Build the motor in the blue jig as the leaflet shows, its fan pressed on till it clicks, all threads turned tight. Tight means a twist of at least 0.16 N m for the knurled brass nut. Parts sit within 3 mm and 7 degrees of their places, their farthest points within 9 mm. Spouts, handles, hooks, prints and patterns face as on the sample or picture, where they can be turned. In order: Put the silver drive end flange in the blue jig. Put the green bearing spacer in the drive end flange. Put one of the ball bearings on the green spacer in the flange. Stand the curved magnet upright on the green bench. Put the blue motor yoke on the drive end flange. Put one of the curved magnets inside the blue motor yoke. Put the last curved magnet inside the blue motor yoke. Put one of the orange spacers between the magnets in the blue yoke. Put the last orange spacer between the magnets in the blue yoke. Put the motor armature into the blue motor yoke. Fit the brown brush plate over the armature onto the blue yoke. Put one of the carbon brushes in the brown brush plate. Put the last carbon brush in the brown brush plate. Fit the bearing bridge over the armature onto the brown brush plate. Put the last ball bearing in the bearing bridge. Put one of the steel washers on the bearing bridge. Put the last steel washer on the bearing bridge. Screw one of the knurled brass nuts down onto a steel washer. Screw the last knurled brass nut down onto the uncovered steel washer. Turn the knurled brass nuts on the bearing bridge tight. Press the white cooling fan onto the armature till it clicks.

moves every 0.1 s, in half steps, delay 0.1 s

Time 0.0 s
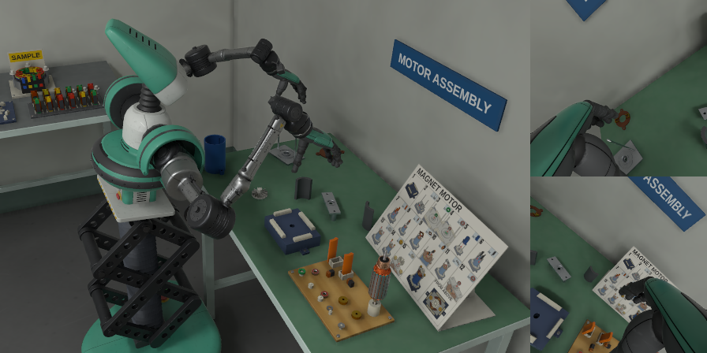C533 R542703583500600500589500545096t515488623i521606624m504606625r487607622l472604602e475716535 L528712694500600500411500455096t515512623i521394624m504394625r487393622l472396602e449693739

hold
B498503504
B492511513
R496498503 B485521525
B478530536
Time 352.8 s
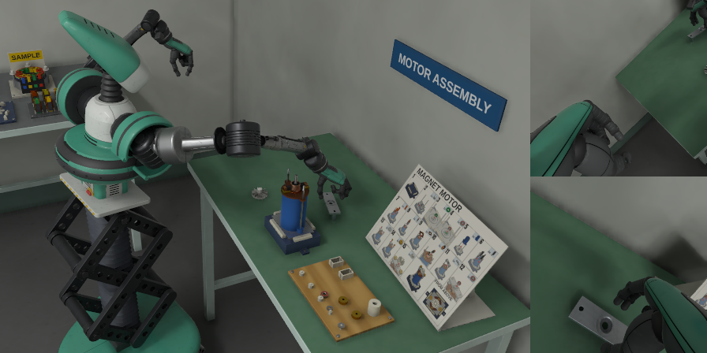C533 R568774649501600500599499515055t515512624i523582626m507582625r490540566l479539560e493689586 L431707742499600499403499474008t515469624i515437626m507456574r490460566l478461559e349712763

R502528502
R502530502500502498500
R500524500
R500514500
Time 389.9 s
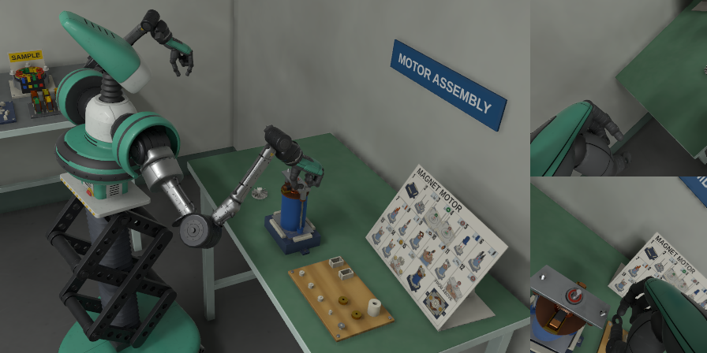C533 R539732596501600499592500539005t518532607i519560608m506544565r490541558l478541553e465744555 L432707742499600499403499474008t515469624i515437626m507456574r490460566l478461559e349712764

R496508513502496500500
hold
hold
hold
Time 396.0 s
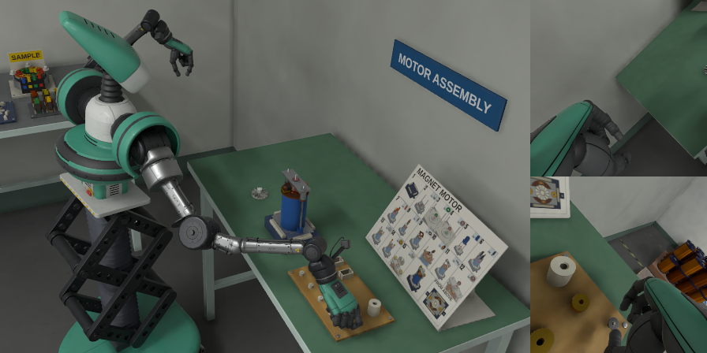C533 R562782511500600499566499425016t517525606i517569607m506543574r490541566l478539559e465746556 L432707742499600499403499474008t515469624i515437626m507456574r490460566l478461559e349712763

R497514496
R497518496498498500500
R498516498
R498512500
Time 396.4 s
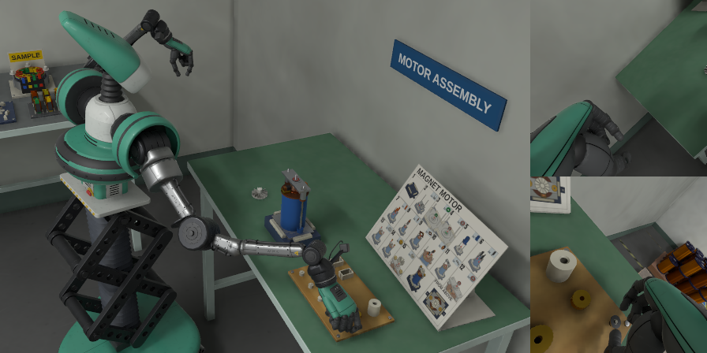C533 R561785510500600498567499426016t517525606i517569607m506543574r490541566l478539559e464747556 L432707742499600499403499474008t515469624i515437626m507456574r490460566l478461559e349712763

R500506500
hold
hold
Rt500503500i500498500
Rt500505500i500496500
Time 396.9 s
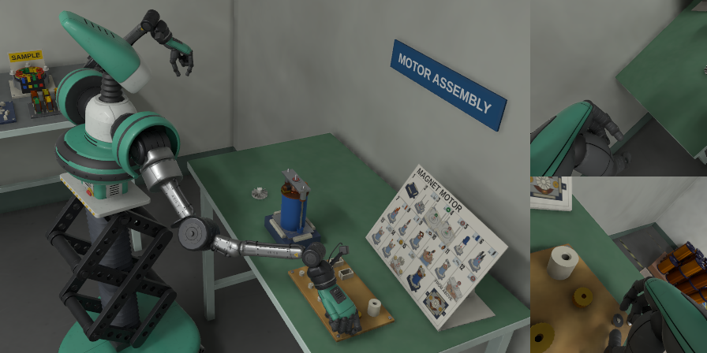C533 R561786510500600498567498426016t517525606i517569607m506543574r490541566l478539559e464748557 L432707742499600499403499474008t515469624i515437626m507456574r490460566l478461559e349712763

hold
Ri500496500
Ri500496500
Rt500501500i500496500
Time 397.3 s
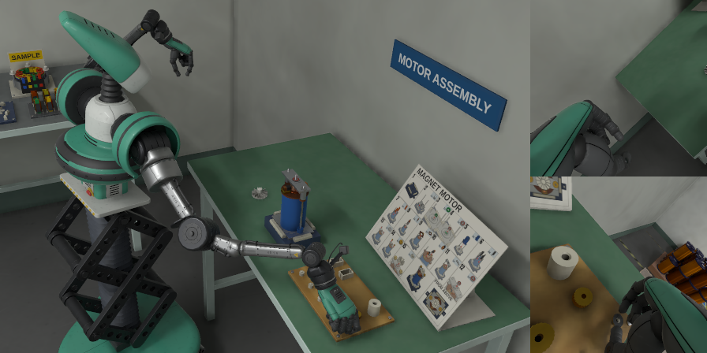C533 R561786510500600498567498426009t517530606i518565607m506543574r490541566l478539559e464748557 L432707742499600499403499474008t515469624i515437626m507456574r490460566l478461559e349712763

Rt500502500i500496500
Rt500503500i500496500
Rt500503500i500495500
Rt500500499i500499500
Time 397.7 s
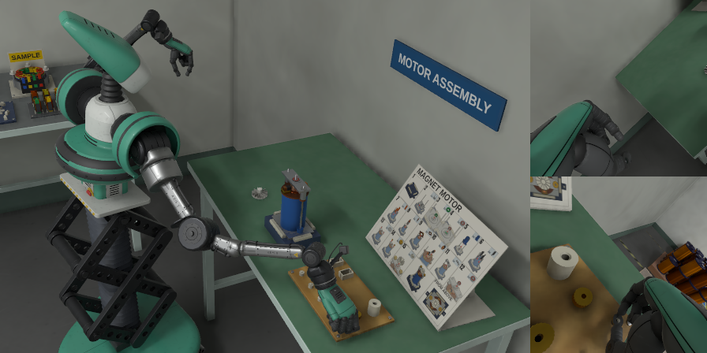C533 R561786510500600498567498426005t517532607i518561608m506543574r490541566l478539559e464748557 L431707742499600499403499474008t515469624i515437626m507456574r490460566l478461559e349712763

Rt501502498i501497498m500500497r500500498l501500499
Rr500500497l501500497
Rt501504499i501496499m500500497
Rt500503499m500500497r500500497l500500497
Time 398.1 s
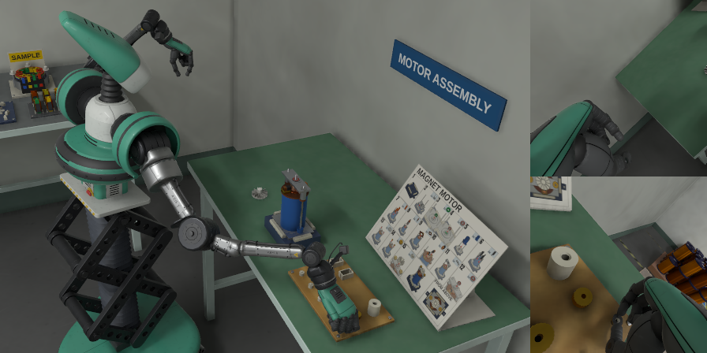C533 R561786510500600498567498426004t518532606i519560608m506543572r490541564l479539557e464748557 L431707742499600499403499474008t515469624i515437626m507456574r490460566l478461559e349712763

Ri500496498m500500497r500500497
Rm500500497l500501498
Rm500500497r500500497l501501498
R500500500
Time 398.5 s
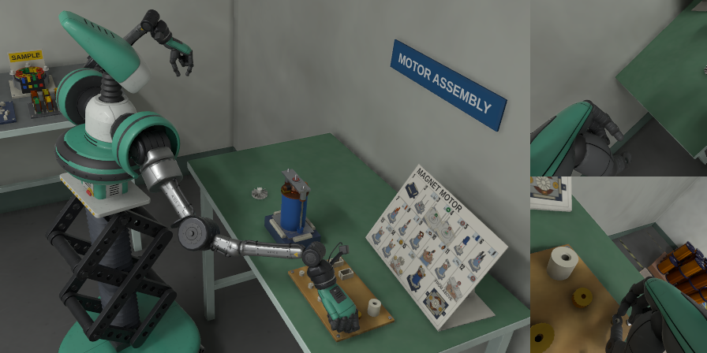C533 R561786510500600498567498426004t518532606i518560608m506543568r490541560l479540554e464748557 L431707742499600499403499474008t515469624i515437626m507456574r490460566l478461559e349712763

R500490500m500500497r500501498l500501498
R499478504
R492464522500492500500
R484456544500484500500
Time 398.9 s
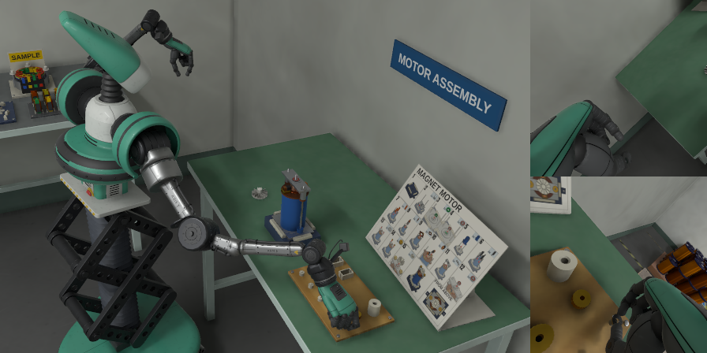C533 R561783511500600498567499426004t518532606i518560608m507544565r490541558l478541552e464747556 L432707742499600499403499474008t515469624i515437626m507456574r490460566l478461559e349712763

R478450567500476500500
R473446583502470500500
R471444589502468502500
R471444591500466502500e475512495
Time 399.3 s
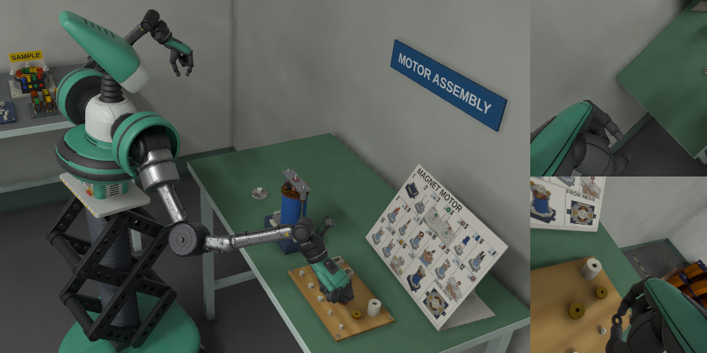C533 R557773526501600498580498440004t518532606i518560608m507543565r490541558l478541552e458752556 L431707742499600499403499474008t515469624i515437626m507456574r490460566l478461559e349712763

R471444591500466500500e480506494
R471444591502466502500
R471444593502466502500
R471444593502466502500
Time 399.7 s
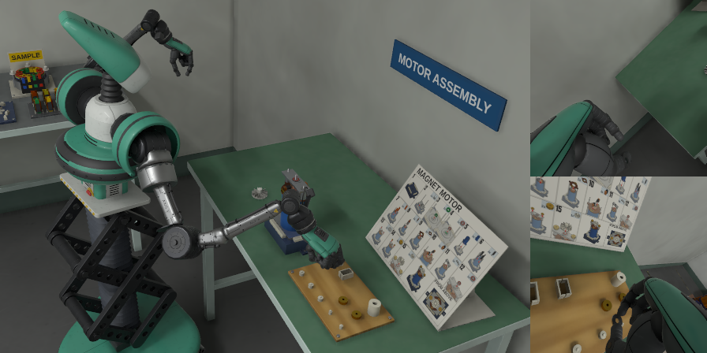C533 R551761546501600498592499461004t518532606i518560608m507543565r490541558l478541552e453754555 L431707742499600499403499474008t515469624i515437626m507456574r490460566l478461559e349712763

R471444591502466502500
R471442591502466502500
R471444593502466500500
R471444593502468500500
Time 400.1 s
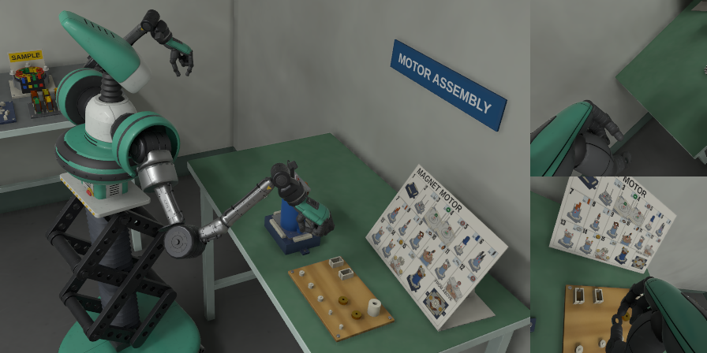C533 R545749565501600498599499485004t518532606i518560608m507543565r490541558l478541552e454754556 L432707742499600499403499474008t515469624i515437626m507456574r490460566l478461559e349712763

R471444593500468502500e528476497
R473442593500466502500e531468494
R473442591502466502500
R471444591502466502500
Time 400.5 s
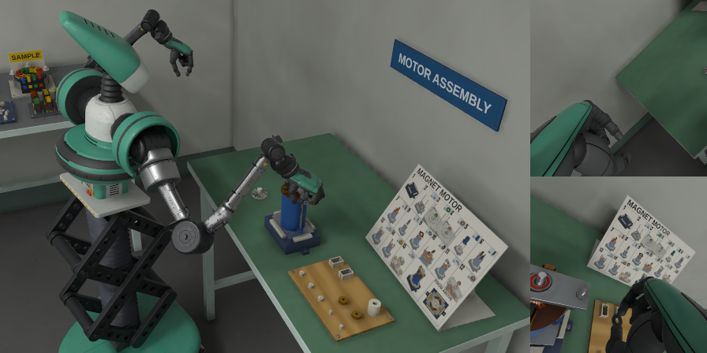C533 R539738585501600498600499509004t518532606i518560608m507543565r490541558l478541552e460750555 L432707742499600499403499474008t515469624i515437626m507456574r490460566l478461559e349712763

R471444591502466502500
R471442593502466500500
R471444593502466500500
R471450591502466500500
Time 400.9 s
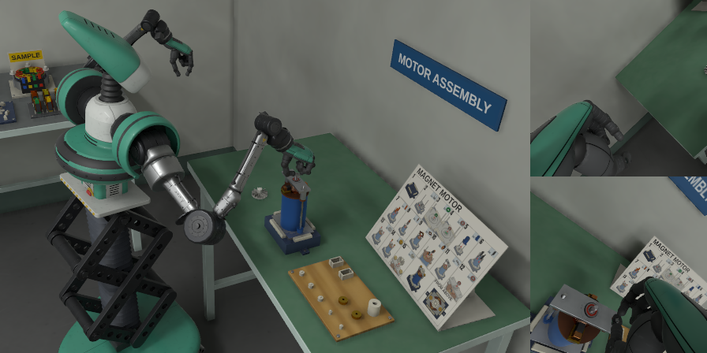C533 R533726605501600498595500533004t518532606i518560608m507543565r490541558l478541552e468741556 L432707742499600499403499474008t515469624i515437626m507456574r490460566l478461559e349712763

R473468583502464502500
R479490569502464502500e513464495
R488528543502468502500
R496556519502474500500
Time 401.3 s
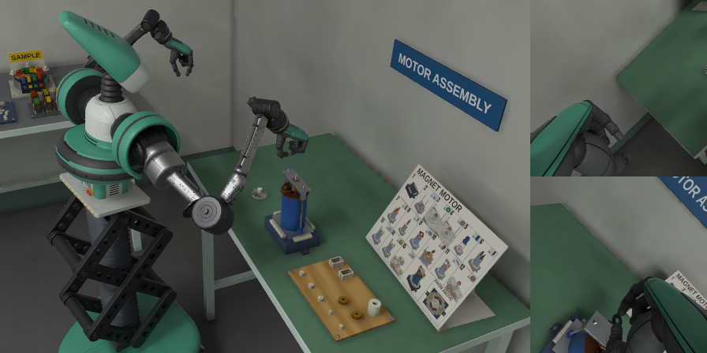C533 R528722621501600498583500555004t518532606i518560608m507543565r490541558l478541552e474730555 L431707742499600499403499474008t515469624i515437626m507456574r490460566l478461559e349712763

R499556504502484500500
R500538500
R500518500502498500500
hold
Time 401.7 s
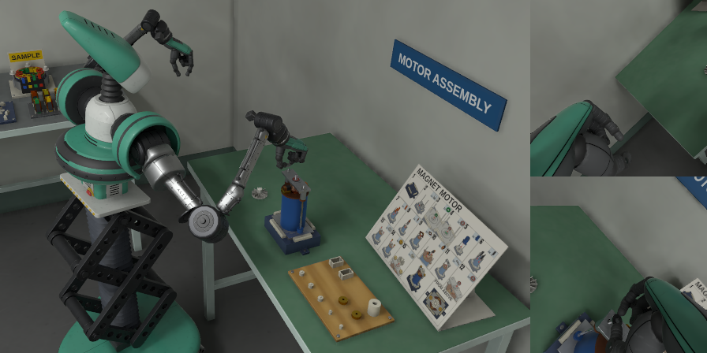C533 R528732622501600499577500563004t518532606i518560608m507544565r490541558l478541552e471739556 L432707742499600499403499474008t515469624i515437626m507456574r490460566l478461559e349712763

hold
hold
R502504502499502496500
R502508502498502492500
R502512502497502493500
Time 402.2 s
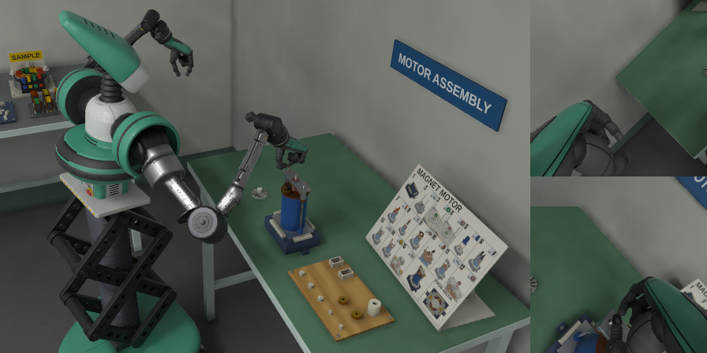C533 R528733623502600499577499563004t518532606i518560608m507544565r490541558l478541552e470740556 L432707742499600499403499474008t515469624i515437626m507456574r490460566l478461559e349712763

R502514502t499503498i501495498m500501500r500501499
R502516502500500498500
R500514500
R500512500
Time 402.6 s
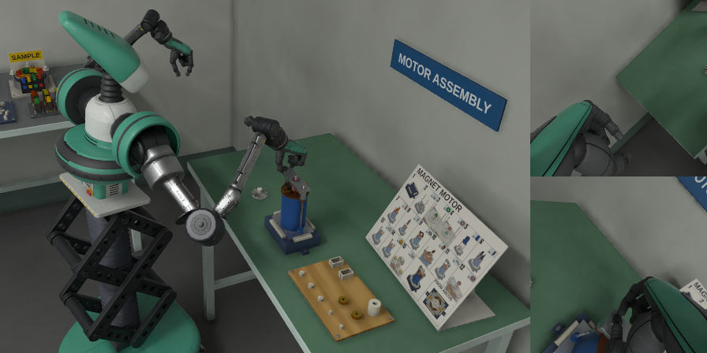C533 R529736623505600498578497563005t518532606i518560608m506544565r490542557l478541552e468742556 L431707742499600499403499474008t515469624i515437626m507456574r490460566l478461559e349712763

R500508500
hold
hold
hold
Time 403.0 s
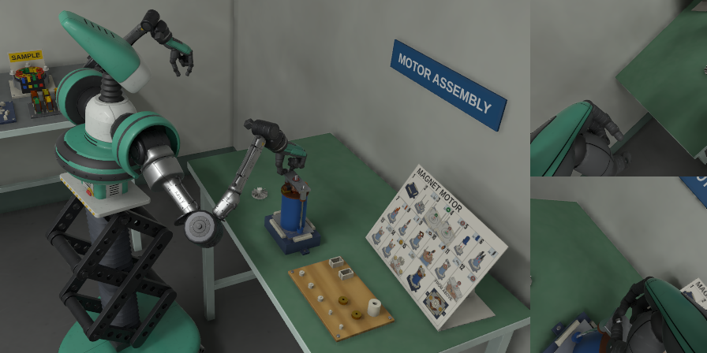C533 R529738623506600498578497563005t518533606i518560608m506544565r490542557l478541552e467743556 L431707742499600499403499474008t515469624i515437626m507456574r490460566l478461559e349712763

hold
R500502500
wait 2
Rt499502499i500496498
Rt500501500i500499500
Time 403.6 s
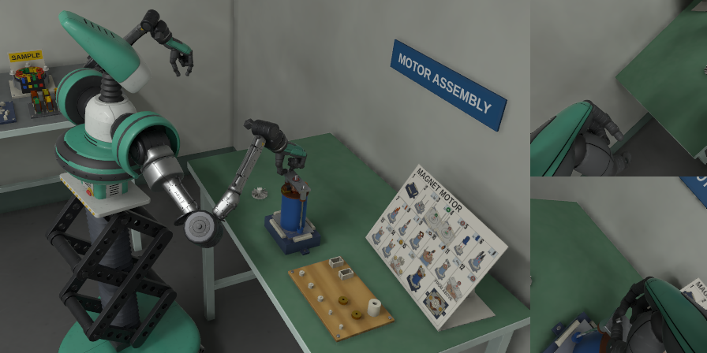C533 R529738623506600498578497563005t518533606i518560608m506544565r490542557l478541552e467743556 L431707742499600499403499474008t515469624i515437626m507456574r490460566l478461559e349712763

Rt500499500i500501500
Rt500498500i500502500
Rt500497500i500503500
Rt500497501
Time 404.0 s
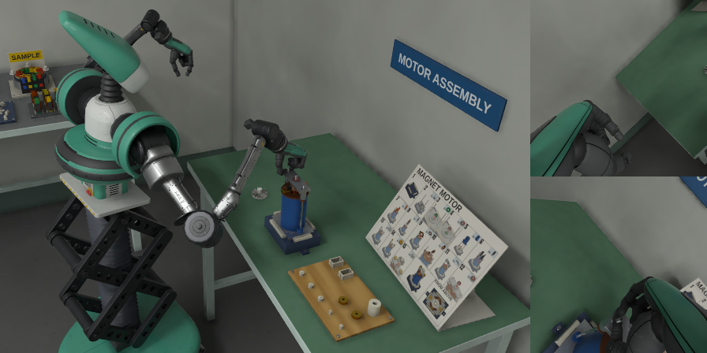C533 R529738623506600498578497563006t517532606i518561607m506544565r490542557l478541552e467743556 L431707742499600499403499474008t515469624i515437626m507456574r490460566l478461559e349712763

Rt500493502i499507501m500500502r500499501l500500501
Rt500492502i499508500m500499505r500499502
Ri499507500m500499507r500499506l501497503
R500502498t499495500i499504500m500500506l501497504
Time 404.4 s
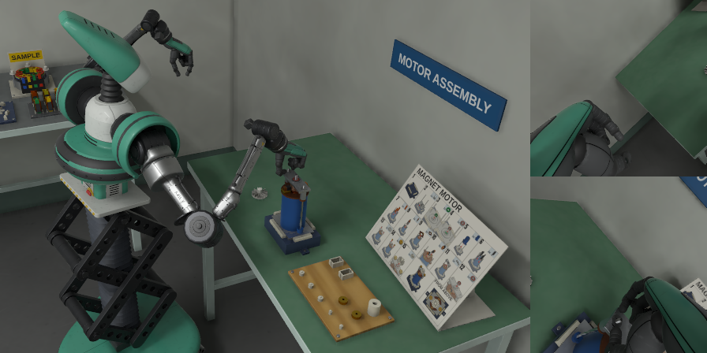C533 R529738623506600498578497563014t517526607i517567608m506544567r490541558l478541553e468743556 L431707742499600499403499474008t515469624i515437626m507456574r490460566l478461559e349712763

Rm500500504r500499504
Rt500502499i500499499r500499503l500500504
Rt501509498i501492498m500500499r500500501l500501502
Rt502517495i503485494m500500497r500501498l500501499
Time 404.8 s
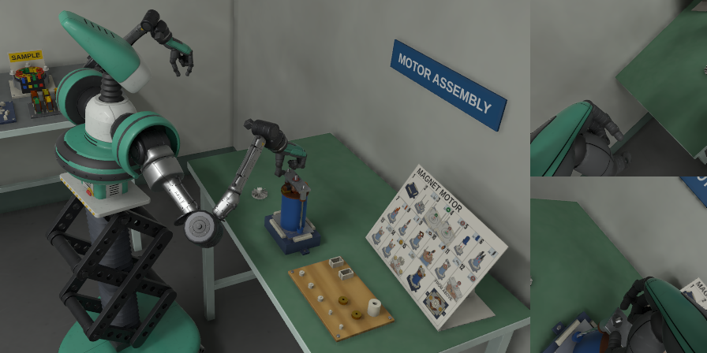C533 R529738623506600498578497563019t517523606i517571607m506543573r490540564l479538557e467744556 L431707742499600499403499474008t515469624i515437626m507456574r490460566l478461559e349712763

Rt502519493i503483492m500500497r500500497l501501497
Rt500494502i499506503m500500502r500500502l500500502
R500496500t499487504m500500502r500500502l500500502
R500488502t499487504i498512505m500500502
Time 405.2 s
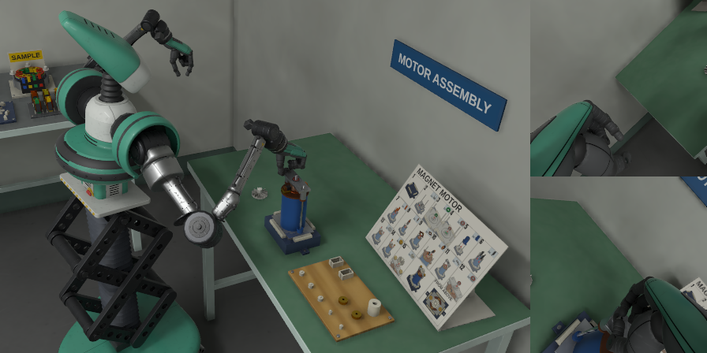C533 R529738623506600498578497563000t518537603i519558603m507543571r491540563l479539557e467744556 L431707742499600499403499474008t515469624i515437626m507456574r490460566l478461559e349712763

R500478500t499495501i499504501m500500502r500500501l500500501
R500476500
R500480498t500501500i500499500
R500488500
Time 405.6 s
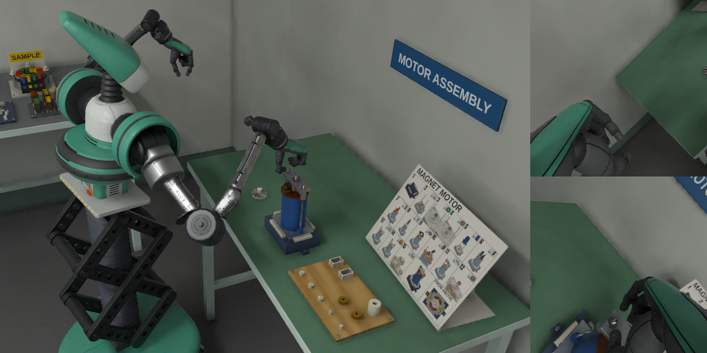C533 R529734623506600498578497563016t517525606i517569608m507543574r490540566l479539559e469741556 L432707742499600499403499474008t515469624i515437626m507456574r490460566l478461559e349712763

hold
hold
hold
Rt500499503i500503504m500500502
Rt501491512i500513514m499503518
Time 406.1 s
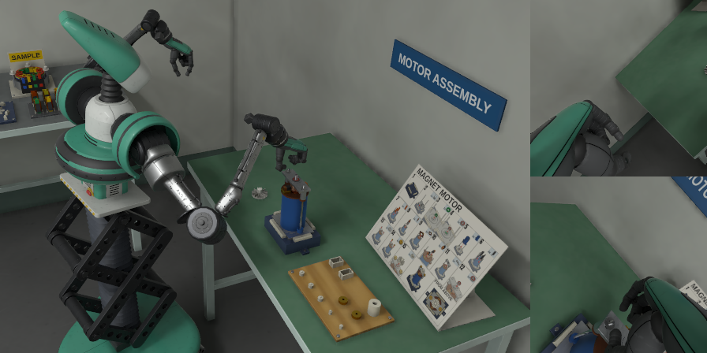C533 R529733623506600498578497563015t517525606i517568608m507543575r490540566l479539559e470740556 L432707742499600499403499474008t515469624i515437626m507456574r490460566l478461559e349712763

Rt502477517i502526517m498519539
Rt498468513i505529511m499552545
Rt498473504i506521502m501554530
Rt497485499i505510499m502538509
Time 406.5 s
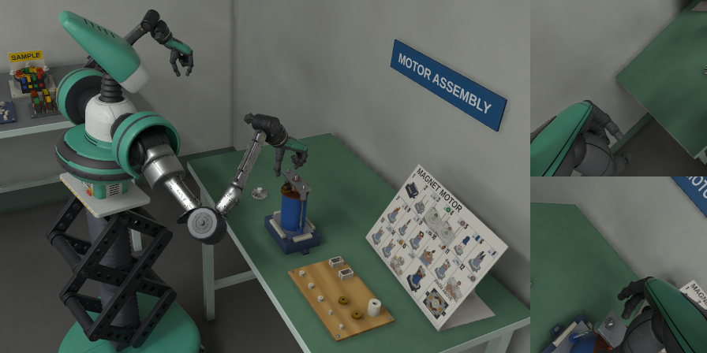C533 R529733623506600498578497563076t517497625i520600626m505578623r490540566l479539559e470740556 L432707742499600499403499474008t515469624i515437626m507456574r490460566l478461559e349712763

Rm501518500
hold
hold
R500488498t500501501i500499501m500499500
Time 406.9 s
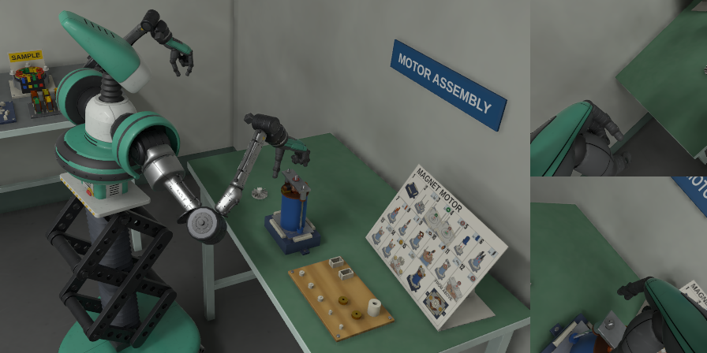C533 R529733623506600498578497563096t515488623i524604625m506606625r490540566l479539559e470740556 L431707742499600499403499474008t515469624i515437626m507456574r490460566l478461559e349712763

R501474496500502500500t500507502i500493501m500492500
R508458480500504500500t500512501i500488500m500488500
R518452458500506500500t500513501i500489500m500489500
R530472433500506502500t500509500i500490500m500488500
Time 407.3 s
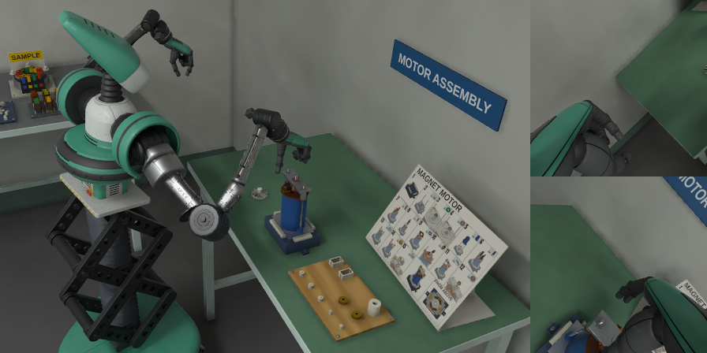C533 R530727620506600498579497562083t515496624i524593626m506596625r490540566l479539559e471737556 L431707742499600499403499474008t515469624i515437626m507456574r490460566l478461559e349712763

R540502413500506502500i500489500m500488500
R543524406500506500500i500489500m500488500
R543534406498506500500t500502498i500490500m500488500
R541536408498504500500t500508500i500495500m500489500
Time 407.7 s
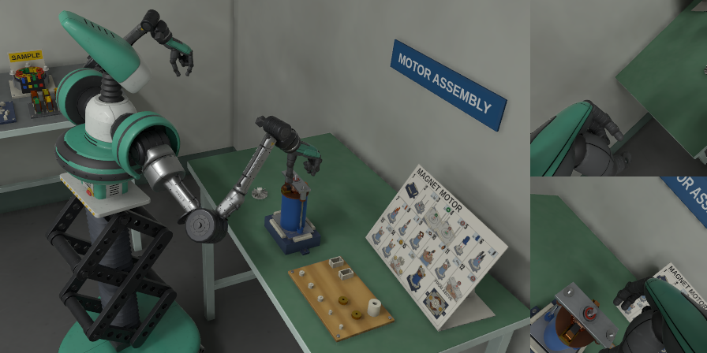C533 R538727601504600499581497558061t515504625i524580626m506581626r490540566l479539559e470741556 L432707742499600499403499474008t515469624i515437626m507456574r490460566l478461559e349712763

R541536408498504500500t500511500i500494500m500495500
R541536406500506500500t500511500m500497500
R543536406500506500500t500510500
R543536408498506500500t500504499i500496499m500496499
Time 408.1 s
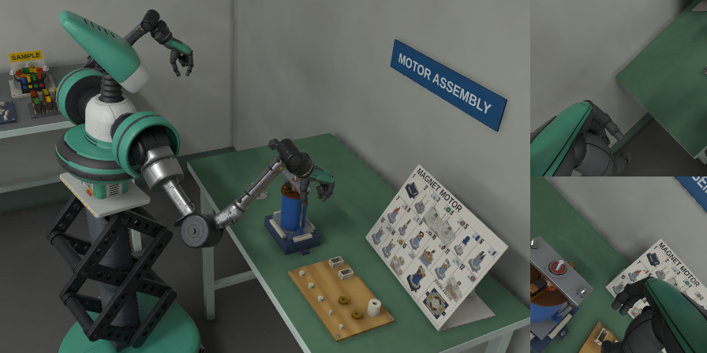C533 R546735581504600499583498555042t515516625i524573626m506573626r490540566l479539559e466745556 L431707742499600499403499474008t515469624i515437626m507456574r490460566l478461559e349712763

R541536408498506500500t501516497i499490498m500491497r500500498l500500498
R541536408498506500500t500501500i500499500m501500500r499500500l501500500
R541536408t500499501i500504501m500504501l500500501
R543534408498504500500r500500501l500500501e510468488
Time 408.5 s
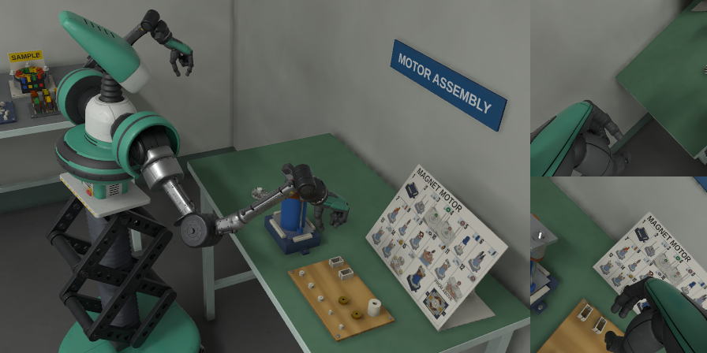C533 R555743561502600498586499552029t515524624i523568625m506569624r490540565l479539559e466743555 L431707742499600499403499474008t515469624i515437626m507456574r490460566l478461559e349712763

R543536408500506500500e512464489
R540546413500506500500e515466495
R538556421498506500500e516468499
R529574441498506500500e511484504
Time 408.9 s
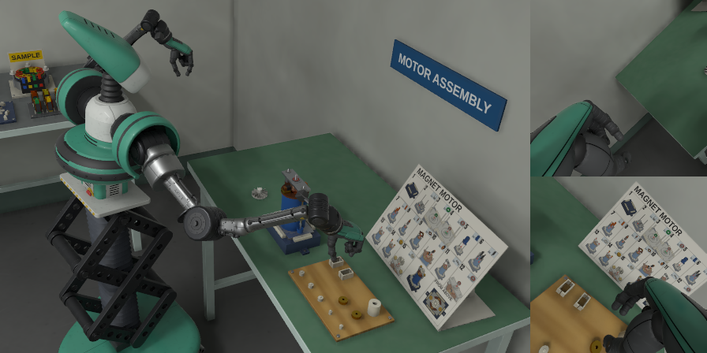C533 R563752542501600499587499549036t515521625i523572626m506572625r490540566l478539559e469736554 L431707742499600499403499474008t515469624i515437626m507456574r490460566l478461559e349712763

R519588462498506498500e503506507
R509592482498506498500e495524507
R503584495498506500500
R502562502
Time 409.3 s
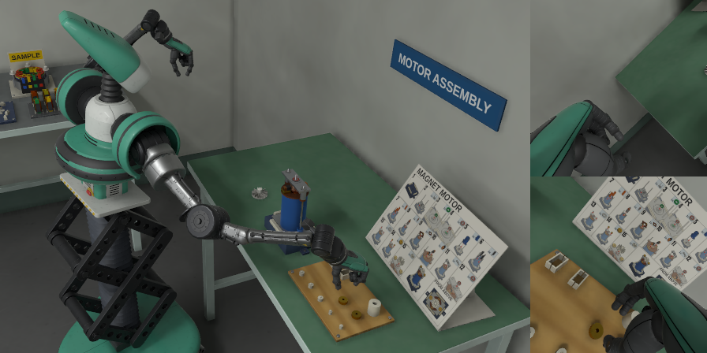C533 R566771535501600499589500545036t515521625i523572626m506572625r490540566l478539559e471736555 L432707742499600499403499474008t515469624i515437626m507456574r490460566l478461559e349712763

R502536502
R500516502
hold
hold
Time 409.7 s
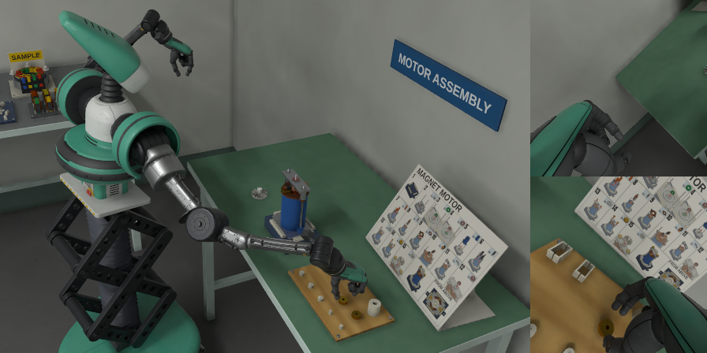C533 R567778535500600498590500544036t515521625i523572626m506572625r490540566l478539559e470739556 L432707742499600499403499474008t515469624i515437626m507456574r490460566l478461559e349712763

hold
R498508498
R498516498502500500500
R497522496
R497522496
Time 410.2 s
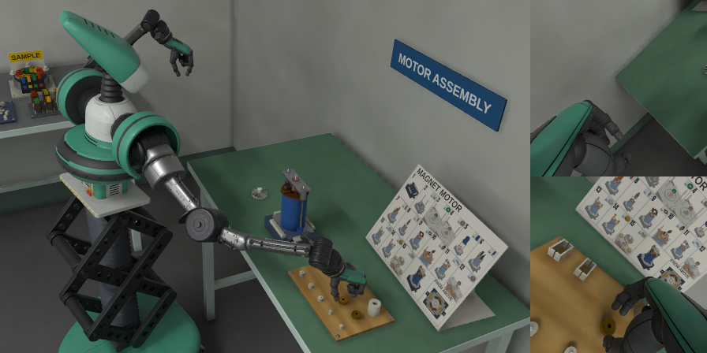C533 R566780535501600499590500544036t515521625i523572626m506572625r490540566l478539559e470740556 L432707742499600499403499474008t515469624i515437626m507456574r490460566l478461559e349712763

R498518498500498502500
R500512500
R500504500500500500500
hold
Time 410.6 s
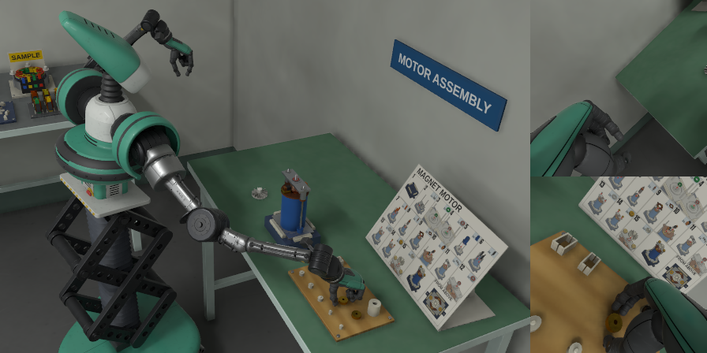C533 R566784534500600499589501545036t515521625i523572626m506572625r490540566l478539559e471740557 L432707742499600499403499474008t515469624i515437626m507456574r490460566l478461559e349712763

hold
hold
Rt500507500i500494500m500495500
hold
Rt500507500i500494500m500495500
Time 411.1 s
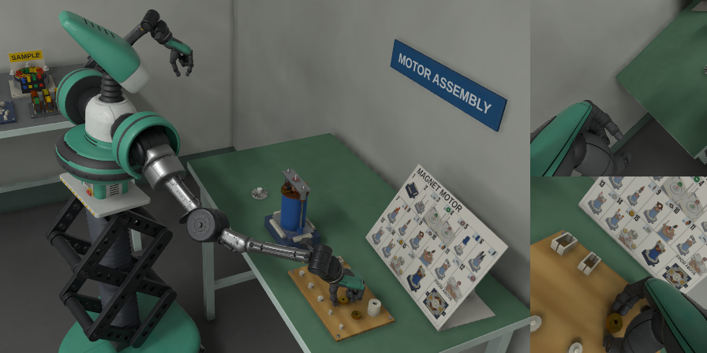C533 R566784534500600499589500545034t515522625i523571626m506571625r490540566l478539559e470740557 L431707742499600499403499474008t515469624i515437626m507456574r490460566l478461559e349712763

Rt500506500i500494500m500495500
Rt500506500i500494500m500495500
Rt500501499i500498499m500495500
Ri500499499m500495500
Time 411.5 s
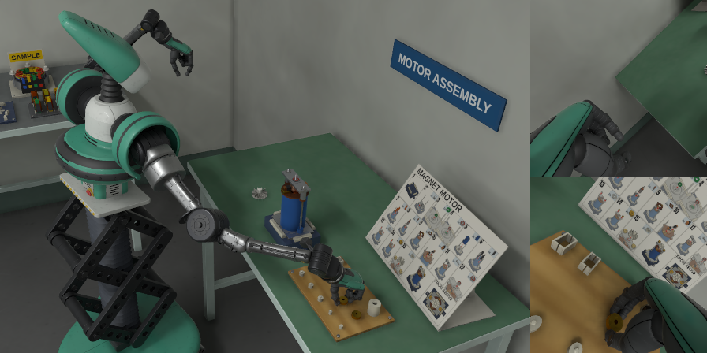C533 R566784534500600499589501545020t515529625i524564626m506564625r490540566l478539559e470740557 L431707742499600499403499474008t515469624i515437626m507456574r490460566l478461559e349712763

Rt501510498i500494499m500498499
Rt501517496i499492498m500497498r500500497l501500497
Rt501517496i499492498m500496498
Rm500494497r500500497
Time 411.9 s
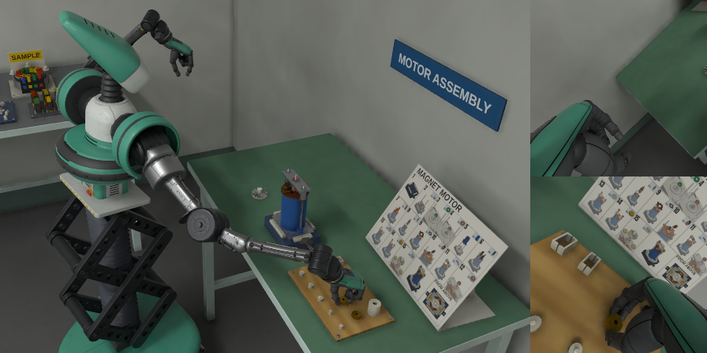C533 R566784534500600499589500545018t515530625i524563626m506563625r490540565l479539559e470740557 L431707742499600499403499474008t515469624i515437626m507456574r490460566l478461559e349712763

Ri498491497r500500497l501500497
Rt502516495
Rr500500497
Rr500500497l500500498
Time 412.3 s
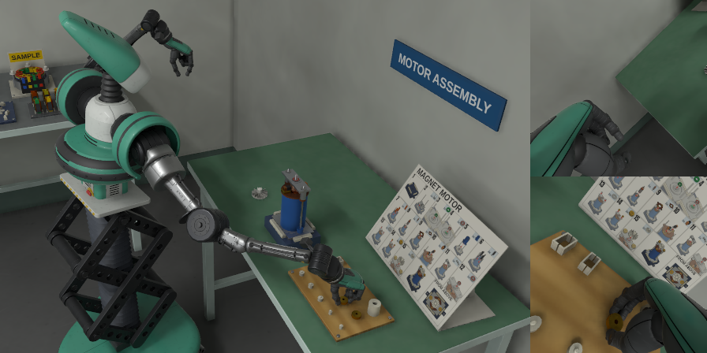C533 R566784534500600499589500545017t515530625i524563626m506563625r490540561l479539555e470740557 L431707742499600499403499474008t515469624i515437626m507456574r490460566l478461559e349712763

R500494500
R500484500t502517495i499490497r500501498l500501498
R502464500500498500500m500493497
R500444500500494500500r499501499
